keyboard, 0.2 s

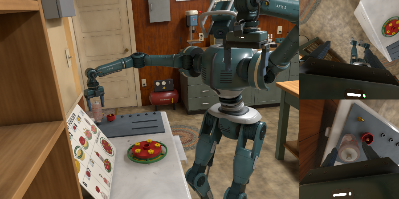R -365 529 1414, 0 100 0, 73 0 68, 76. L 291 209 799, 0 100 0, -67 0 74, 110. Base. Camera 653, -3 34 94, 100 8 0

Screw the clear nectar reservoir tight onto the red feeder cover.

R> x39
